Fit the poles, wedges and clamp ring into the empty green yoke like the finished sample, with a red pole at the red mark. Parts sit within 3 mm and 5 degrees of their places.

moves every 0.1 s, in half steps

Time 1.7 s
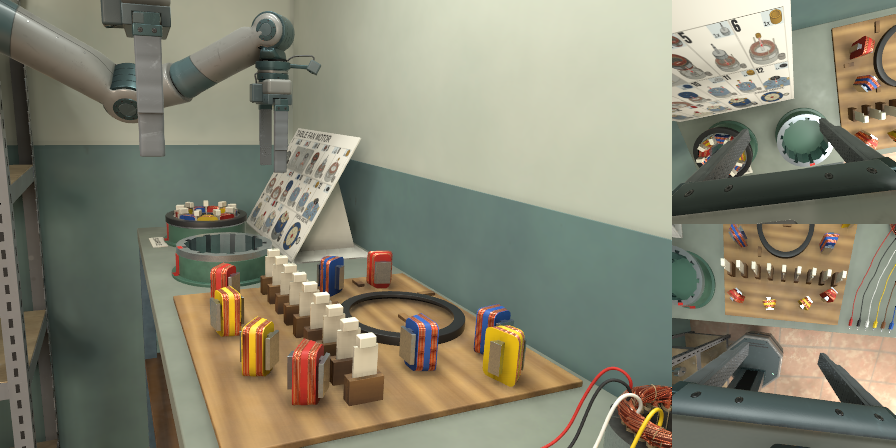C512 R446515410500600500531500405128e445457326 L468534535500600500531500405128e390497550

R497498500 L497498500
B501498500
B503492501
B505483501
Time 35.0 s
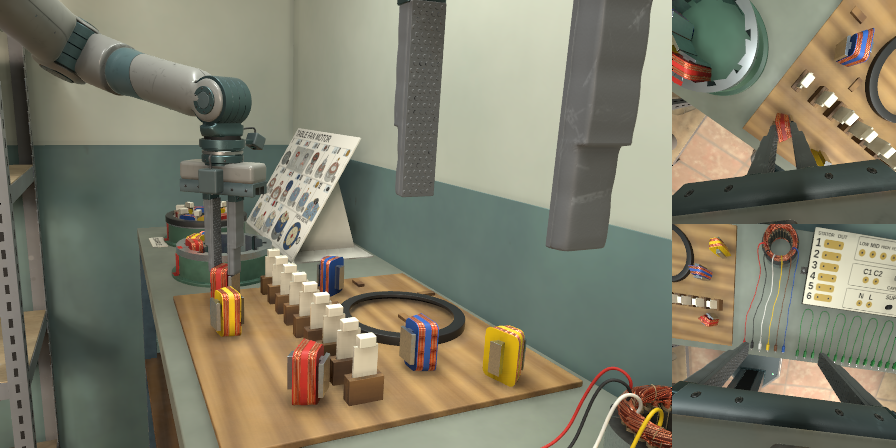C512 R518515323500600500536500407128e521457239 L456568462500600500593500464024e383479500

L498482499500500500490e505488504
L499460502500502500500
L496430522500510500500
L492410547500522500500
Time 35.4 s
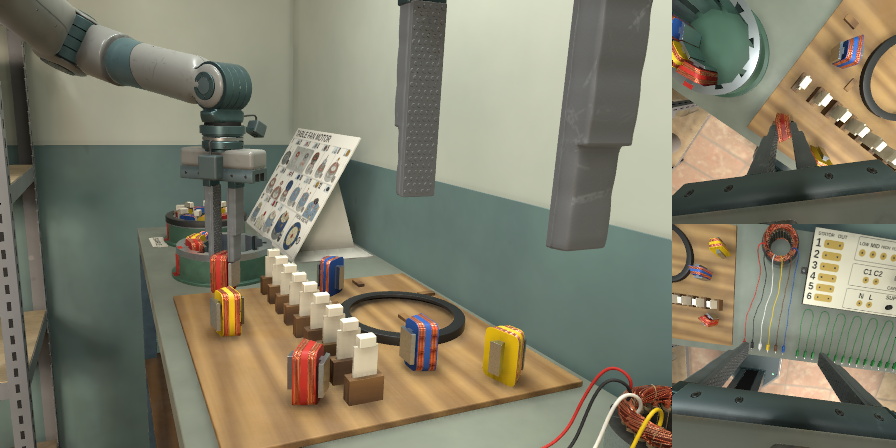C512 R518515323500600500536500407128e521457239 L456561464500600499592500461024e382476501

L486414583500540500500
L484428612501556498500
L480456634501572498500
L478476642501582498500
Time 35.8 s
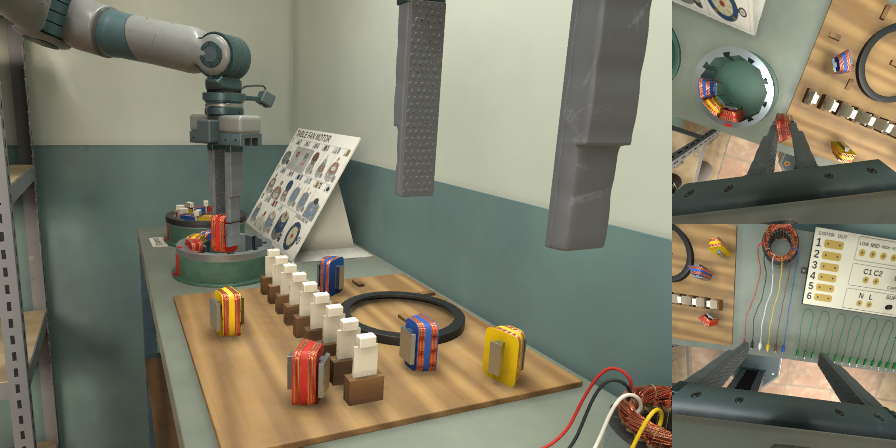C512 R518515323500600500536500407128e521457238 L453550484500600499573499432024e373465503

L477488647501588498500
L477490647503590500500
L476492648503588500500
L476494648503586500500
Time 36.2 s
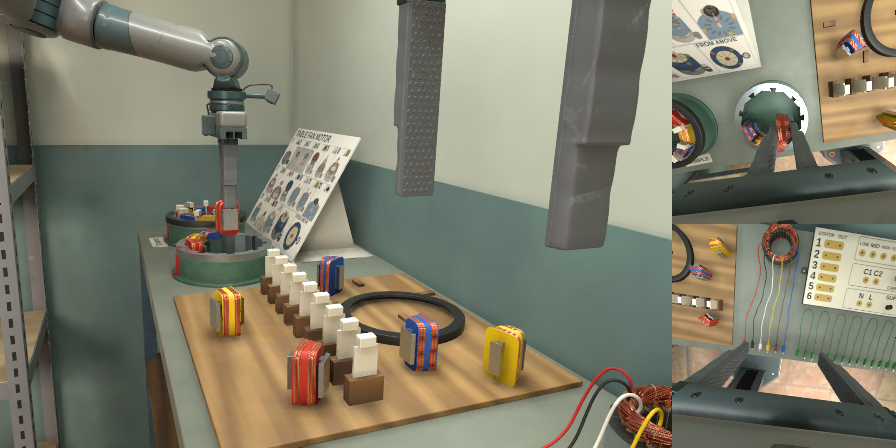C512 R518515323500600500536500407128e521457238 L449549510500600499528499404024e367460503

L478500632504572498500
L484502609504556498500
L489502567503534500500
L495500532503518500500
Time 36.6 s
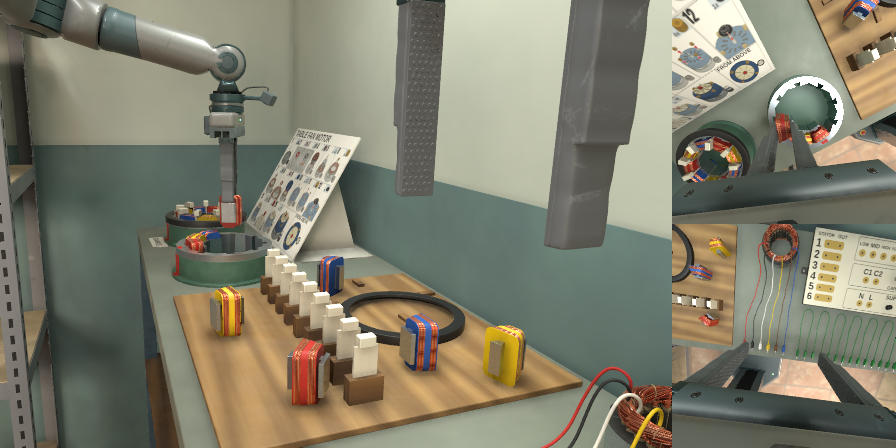C512 R518515323500600500536500407128e521457238 L447550528500600499498499400024e368460504

hold
hold
hold
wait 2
L499494494
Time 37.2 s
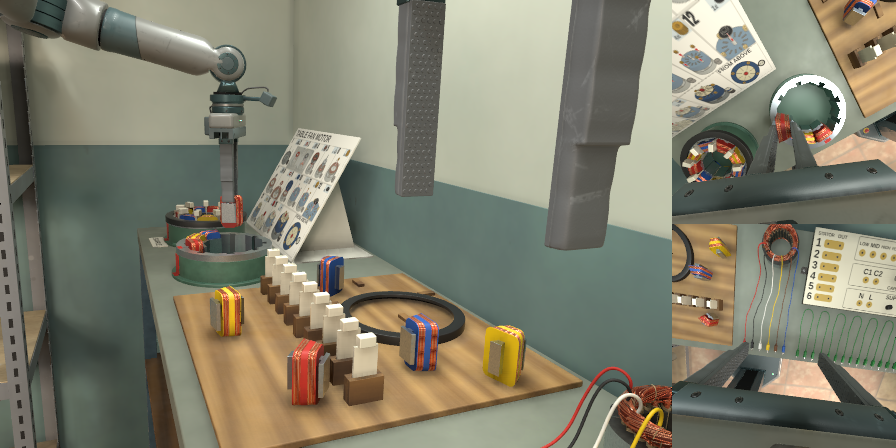C512 R518515323500600500536500407128e521457238 L447550529500600500496500400024e368461504

hold
hold
L499494494
hold
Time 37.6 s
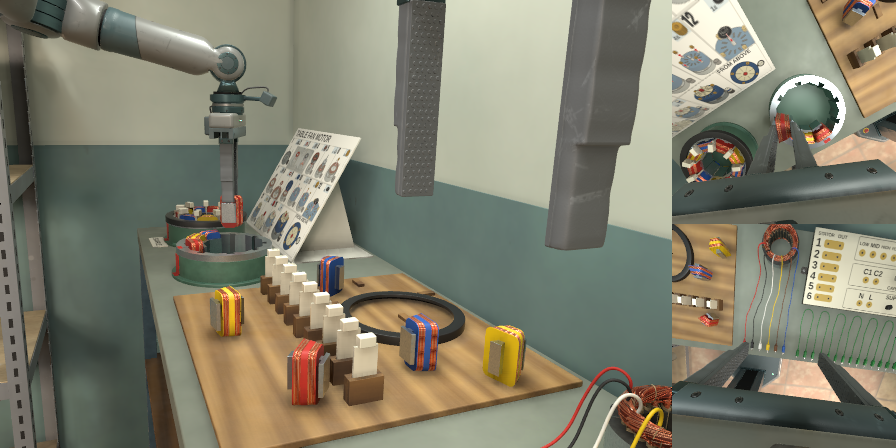C512 R518515323500600500536500407128e521457238 L447550528500600500496500400024e368461504

hold
hold
L498512499
L497528500500500503500
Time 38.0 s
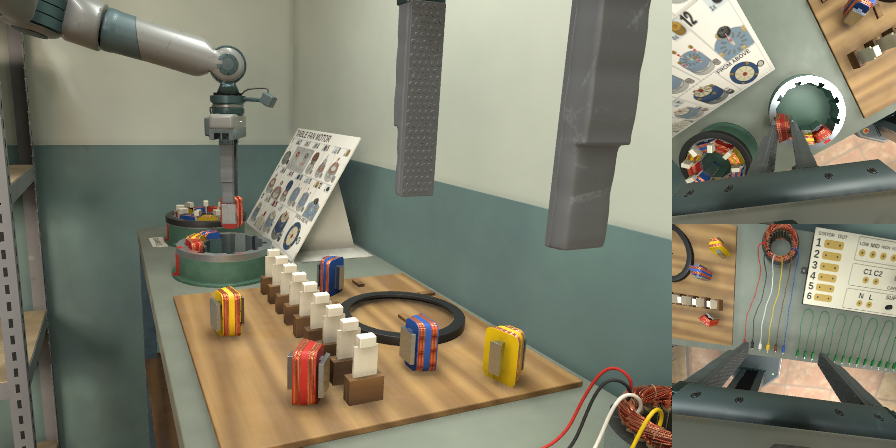C512 R518515323500600500536500407128e521457238 L447552528500600500496500400024e368461504

L497540500
L498542499e520514500
L498544499
L500544497
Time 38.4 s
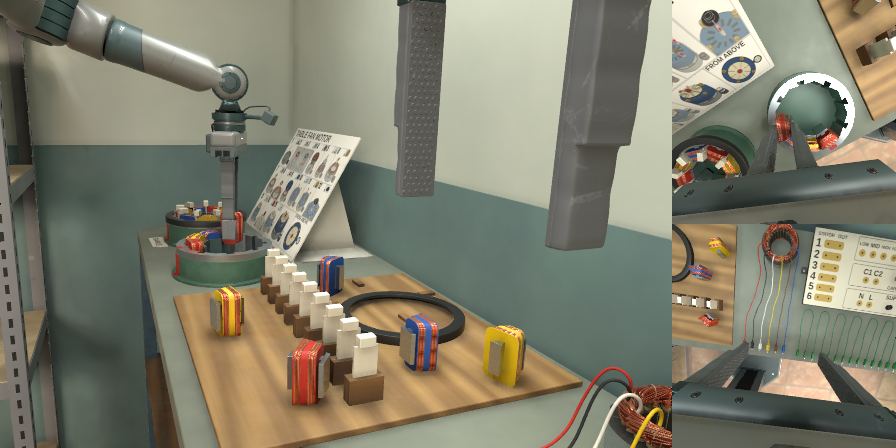C512 R518515323500600500536500407128e521457238 L447560528499600500496500400024e371463503

L498544496
L497542498
L497530498
L497518498
